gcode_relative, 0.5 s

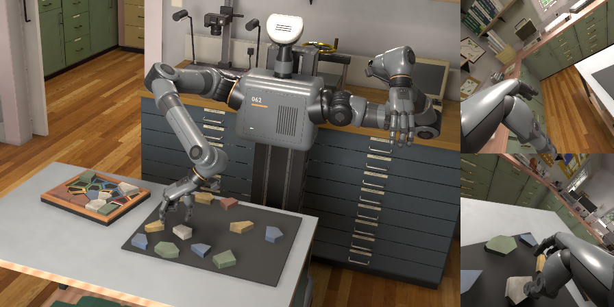R 578 -184 72, 1 -5 -100, 48 -88 4, 36, tips 17 10 124, 27 82 125, 6 44 75, -13 40 67. L 370 401 384, 0 0 -100, -96 -29 0, 96, tips 17 13 122, 29 -106 123, 6 -107 125, -18 -107 121. Base. Camera 1947 373 990, -87 -25 -42, -30 95 6

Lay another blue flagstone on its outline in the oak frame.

T1 G91 G1 X41.7 Y85.7 Z-2.8 A1.1 B0.2 C28.5 S36.7
